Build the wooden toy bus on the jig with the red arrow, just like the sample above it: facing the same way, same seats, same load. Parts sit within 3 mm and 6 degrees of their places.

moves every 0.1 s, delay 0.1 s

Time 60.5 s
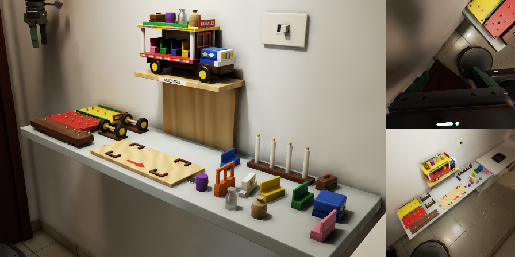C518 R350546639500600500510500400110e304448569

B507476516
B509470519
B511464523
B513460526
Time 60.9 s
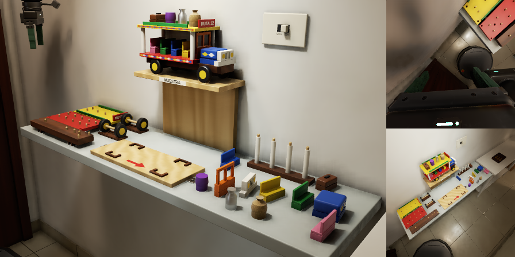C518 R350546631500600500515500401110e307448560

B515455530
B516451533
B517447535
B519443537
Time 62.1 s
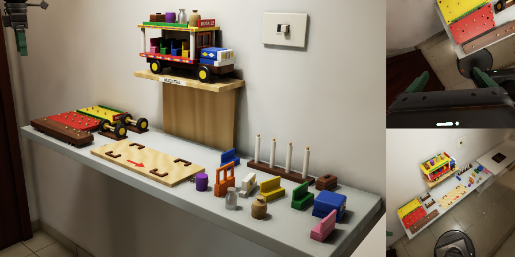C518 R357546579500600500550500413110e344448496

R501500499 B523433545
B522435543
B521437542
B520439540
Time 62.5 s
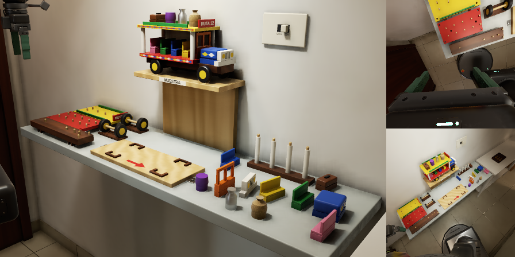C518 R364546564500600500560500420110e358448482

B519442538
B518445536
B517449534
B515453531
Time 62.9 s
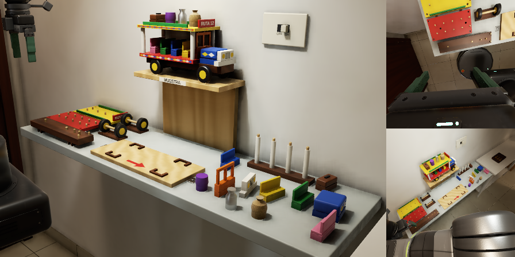C518 R373546548500600500570500428110e380448464

B513458528
B512463524
B510469520
B508474517
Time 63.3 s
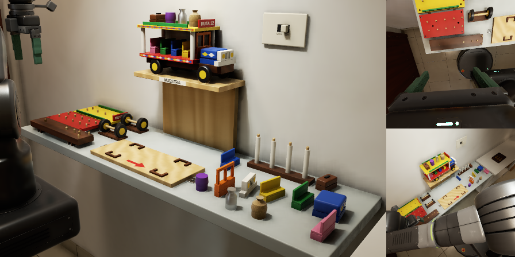C518 R379546539500600500575500434110e393448456

B506479514
B504485510
B503492505
hold
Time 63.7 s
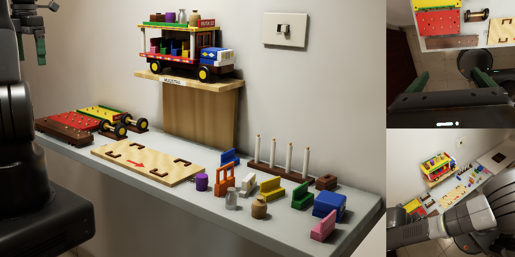C518 R382546536500600500577500436110e398448454

hold
hold
hold
hold
R508505501500500500496
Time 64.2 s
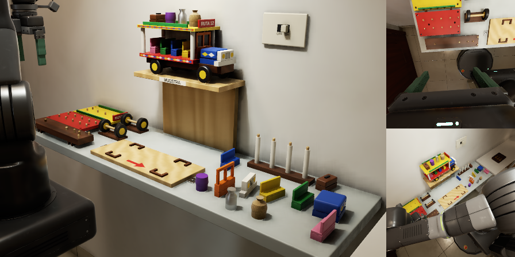C518 R382546536500600500577500436110e398448454

R517512502
R529520505
R539526507
R545531508500501500500
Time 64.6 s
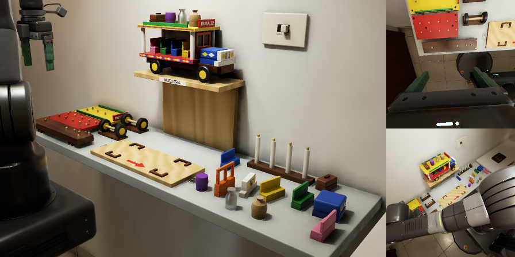C518 R389551537500600500577500436107e399449457

R548534508
R549535508
R549534509
R549534509501501500500
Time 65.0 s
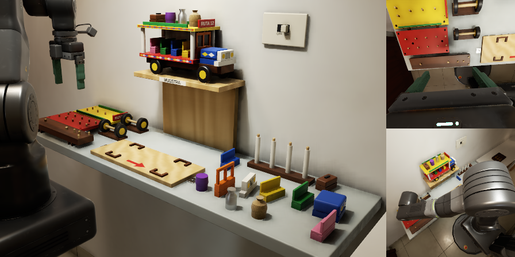C518 R412568542500600499576500435106e405454471

R548534509
R543533507
R536532506
R522526504
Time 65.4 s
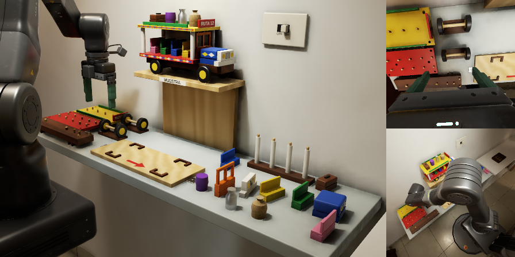C518 R430582546499600500576501435106e411459481

R510519501
R503509499
R501502499
hold
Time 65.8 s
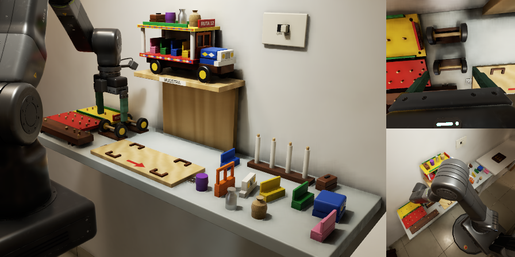C518 R436591547499600500576500435106e415464488

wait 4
R500498498
hold
hold
hold
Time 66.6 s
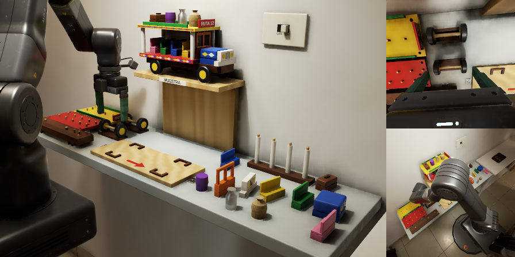C518 R436590547500600500576500435106e415463488

R499506499
R499514500500501499500
R499518500
R499519499
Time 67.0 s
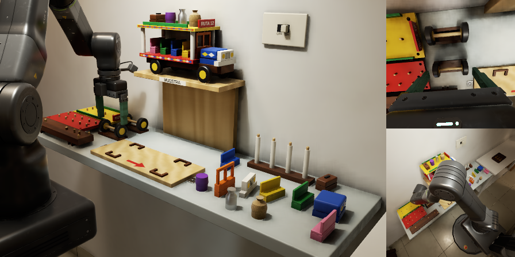C518 R436594547500600500575500434106e415465490

R500518499
R500515498
R500508498
hold
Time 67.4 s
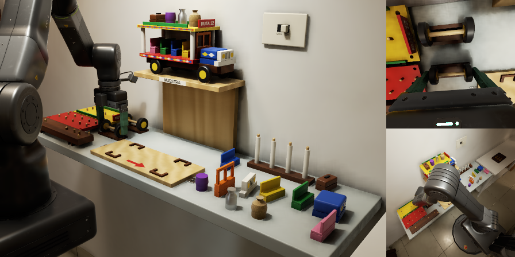C518 R435602547500600500575500434106e415469495

hold
R500499499500500500460
R500499499500500500460
R500499499500500500460
hold
R500499499500500500460
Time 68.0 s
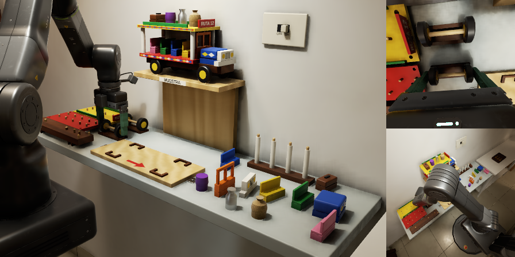C518 R435602547500600500575499434094e415469496

R500499499500500500490
R500499499500500500490
R500499499501500500490
hold
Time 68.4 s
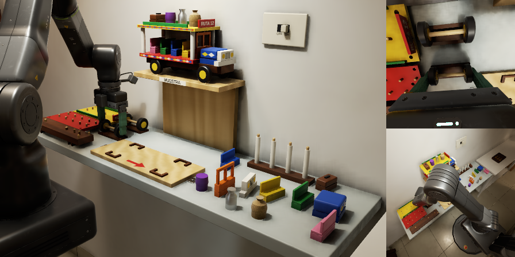C518 R435602547500600500575500434093e415469496

R501499498500500500500
hold
R500499499
hold
hold
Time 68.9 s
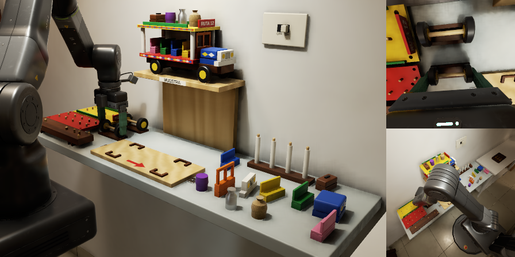C518 R435602547500600500575500434093e415469496

hold
R500490499
R500481498
R500475497
R501475494500502500500
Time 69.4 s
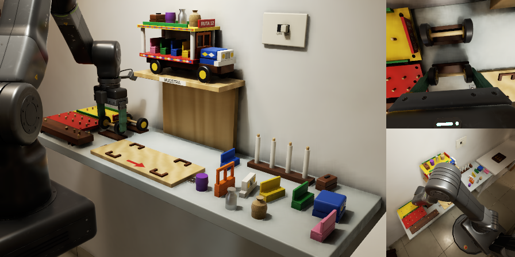C518 R435597547500600500575500434093e414466491

R504480484500508500500
R508486471500515500500
R513491460500522500500
R518495455500526500500
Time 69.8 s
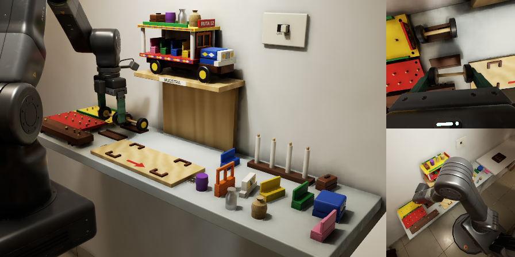C518 R437590540500600500567500425093e415461484

R523498454500527500500
R527499456500527500500
R529498457500527500500
R531498458500526500500
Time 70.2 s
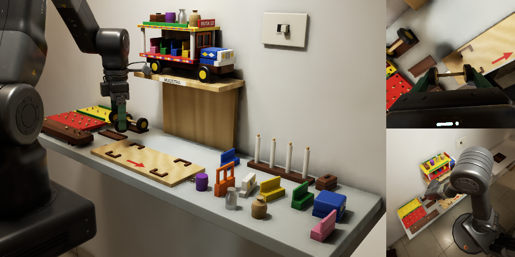C518 R447588521500600500531500405093e420455473

R533498459500526500500
R534499460499526500500
R534499461499526499500
R534499462499526499500
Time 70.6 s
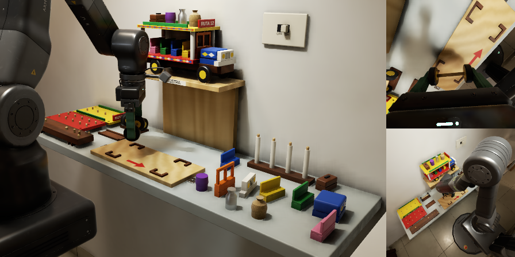C518 R462588503499600501491500400093e427453465

R535499462500526499500
R536499463500526500500
R533500466499523500500
R529502471499519499500
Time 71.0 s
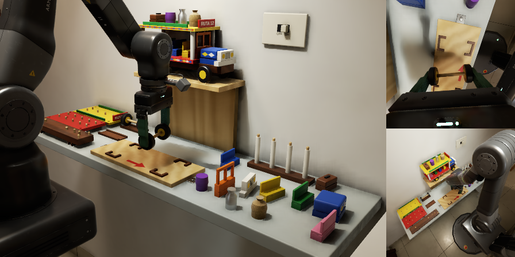C518 R479588485499600501449500414093e436452457

R519505481499513499500
R510507490500507499500
R504506497
R501502499500501500500
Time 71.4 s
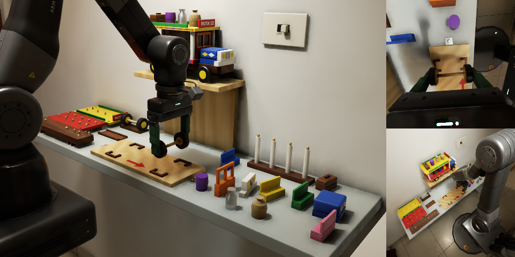C518 R486590478500600500435500424093e441454457

hold
hold
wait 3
R499500501
hold
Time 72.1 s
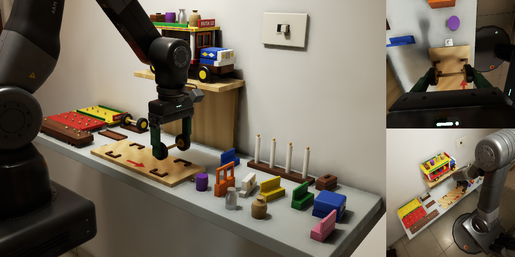C518 R486591478500600500434500425093e441454457

hold
hold
R498507499499500500500
R497514499
R498516500
